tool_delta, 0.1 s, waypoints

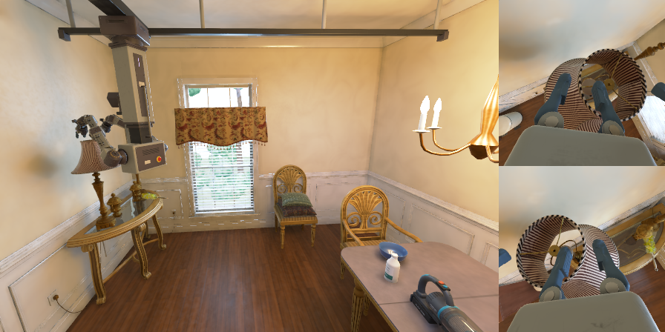R -1351 131 1889, -71 69 16, 20 -2 98, 32. L -1415 135 1737, -59 68 43, 56 -4 83, 32. Base. Camera 1006, 0 24 97, 100 2 0

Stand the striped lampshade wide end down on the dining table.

R489499527500500500500 L491497526500500500500 B500500500
